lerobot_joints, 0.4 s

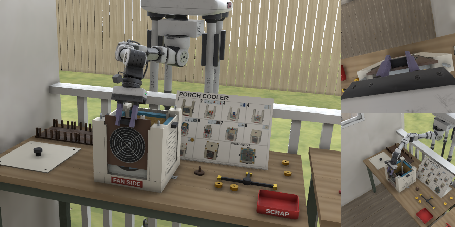R joints 27 98 -91 58 -96 72 34, 993 26 249, 42 0 -91, -1 -100 0, 40. Torso joints 657. Base. Camera 2147 493 658, -93 -25 -29, -27 96 3
{"j1.pos": 27.0, "j2.pos": 98.0, "j3.pos": -91.1, "j4.pos": 58.2, "j5.pos": -96.1, "j6.pos": 72.3, "j7.pos": 33.7, "grip.pos": 36, "t1.pos": 656.9, "forward.pos": 0.0, "left.pos": 0.0, "turn_left.pos": 0.0}

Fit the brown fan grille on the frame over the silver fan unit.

{"j1.pos": 27.4, "j2.pos": 95.3, "j3.pos": -92.8, "j4.pos": 59.5, "j5.pos": -97.9, "j6.pos": 69.6, "j7.pos": 35.0, "grip.pos": 27, "t1.pos": 657.0, "forward.pos": 0.1, "left.pos": 0.0, "turn_left.pos": 0.0}
